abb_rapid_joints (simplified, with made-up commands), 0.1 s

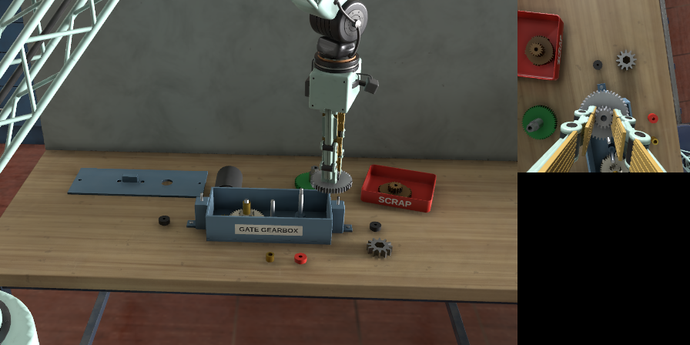R joints 50 39 95 0 45 -123, 551 -632 162, 1 -2 -100, -95 30 -2, 29. Torso joints 150. Base. Camera -731 -521 884, 87 3 -50, 4 -100 1
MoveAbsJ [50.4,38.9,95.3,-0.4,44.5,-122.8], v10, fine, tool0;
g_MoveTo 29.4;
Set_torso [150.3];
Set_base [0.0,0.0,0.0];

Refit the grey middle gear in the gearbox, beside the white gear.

MoveAbsJ [47.8,35.9,100.1,-0.1,43.8,-119.9], v400, fine, tool0;
g_MoveTo 23.8;
Set_base [0.1,0.1,0.0];
